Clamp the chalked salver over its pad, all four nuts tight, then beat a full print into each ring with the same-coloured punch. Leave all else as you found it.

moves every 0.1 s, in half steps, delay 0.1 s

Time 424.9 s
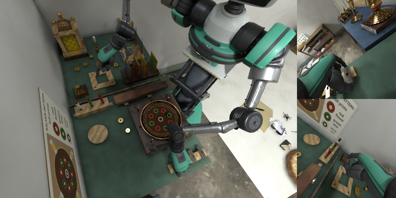C560 R463652379500600500409500459000t533578595i528610621m505540564r490537558l478537554e488589474 L546688272500600500460500592036t515489624i515422625m506455563r490458556l478458551e619644314

L503420509500514500500
L509410519500532500500
L511410531500548500500
L514422540500562500500
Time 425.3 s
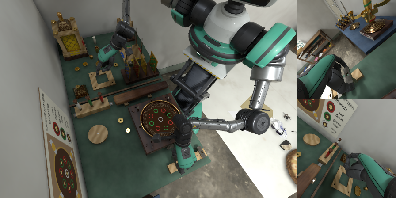C560 R463652379500600500409500459000t533578595i528610621m505540564r490537558l478537554e488589474 L547672275500600500474500597036t515489624i515422625m506455563r490457556l478458551e623640311

L517442545500568500500e574478479
L519466546502570501500e578478485
L517482545503572499500e578480491
L517494545502572501500e578480498
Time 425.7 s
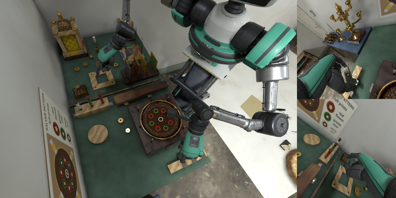C560 R463652379500600500409500459000t533578595i528610621m505540564r490537558l478537554e488589474 L550662284500600500521500598036t515489624i515422625m506455563r490457556l478458551e637636307

L516498547500572500500t500481498i502519497e578476500
L516500547500570500500e575472501
L516498547502570501500
L515500545502570501500
